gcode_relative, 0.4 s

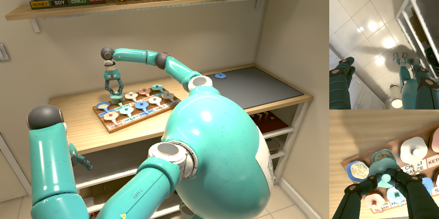R 595 -303 960, -1 -1 -100, -82 -57 1, 6, tips 0 -11 144, 12 12 146, -12 13 147. L 323 359 1056, 1 0 -100, 0 -100 0, 126, tips 0 75 145, 12 -74 147, -12 -74 147. Base. Camera -83 639 1578, 31 -77 -56, -94 -35 -4

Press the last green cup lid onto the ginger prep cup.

T1 G91 G1 X9.8 Y-9.7 Z-21.9 A-2.5 B2.0 C-0.9 S0.0
